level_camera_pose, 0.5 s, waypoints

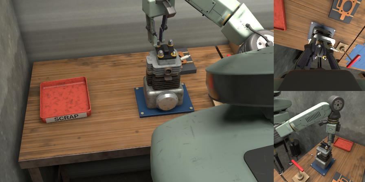R 55 597 930, 0 100 0, 91 0 42, 20. Base. Camera 846, -1 66 75, 100 2 0
R514649483500600500591500542020 B500500500

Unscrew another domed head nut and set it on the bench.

R514650482500600500588500453021
